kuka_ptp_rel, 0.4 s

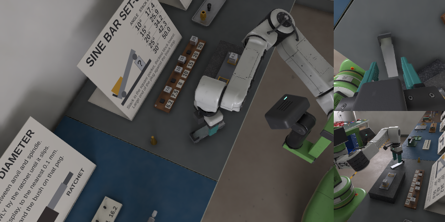R joints 21 107 -74 118 113 -96 35, 706 247 70, 0 0 -100, 92 -40 0, 53. Torso joints 125. Camera 455 697 1175, 32 -33 -89, -81 -58 -7

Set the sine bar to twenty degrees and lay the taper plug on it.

PTP_REL {A1 0.01, A2 -0.80, A3 -0.88, A4 0.72, A5 -1.05, A6 0.56, A7 0.28}
GRIP(42.7)
